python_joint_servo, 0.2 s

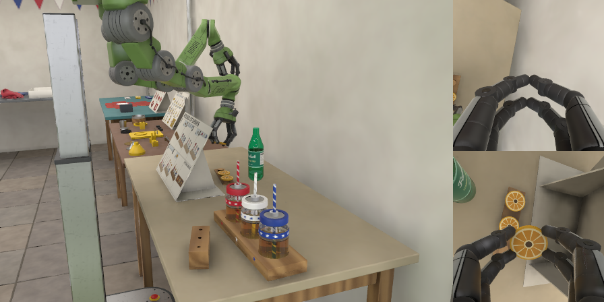R joints -38 39 21 28 124 141 -28, 465 97 157, -28 -24 -93, -93 -15 33, 34, tips 19 -24 146, 18 25 146, -18 26 146, -18 -26 146. L joints 11 3 63 75 124 140 -52, 602 310 415, 51 13 -85, 83 21 52, 0, tips 18 7 146, 18 -6 146, -18 -9 146, -18 4 146. Torso joints 837. Base. Camera -44 -1457 543, 31 91 -25, 94 -33 -1
right.servo_j([-0.661, 0.684, 0.363, 0.486, 2.167, 2.465, -0.495])
right.gripper.move(0.034)
right.move_thumb(0.019, -0.024, 0.146)
right.move_index(0.018, 0.025, 0.146)
right.move_middle(-0.018, 0.026, 0.146)
right.move_ring(-0.018, -0.026, 0.146)
left.servo_j([0.193, 0.052, 1.094, 1.311, 2.165, 2.447, -0.912])
left.gripper.move(0.000)
left.move_thumb(0.018, 0.007, 0.146)
left.move_index(0.018, -0.006, 0.146)
left.move_middle(-0.018, -0.009, 0.146)
left.move_ring(-0.018, 0.004, 0.146)
torso.move(0.837)
base.move(0.000, 0.000, 0.000)

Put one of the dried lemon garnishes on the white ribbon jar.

right.servo_j([-0.571, 0.446, 0.617, 0.524, 2.055, 2.582, -0.638])
right.gripper.move(0.019)
right.move_thumb(0.018, -0.011, 0.142)
right.move_index(0.018, 0.006, 0.140)
right.move_middle(-0.018, 0.007, 0.140)
right.move_ring(-0.018, -0.007, 0.140)
left.servo_j([0.195, 0.053, 1.092, 1.310, 2.167, 2.445, -0.911])
left.move_thumb(0.018, 0.005, 0.145)
left.move_index(0.018, -0.003, 0.144)
left.move_middle(-0.018, -0.005, 0.145)
left.move_ring(-0.018, 0.002, 0.144)
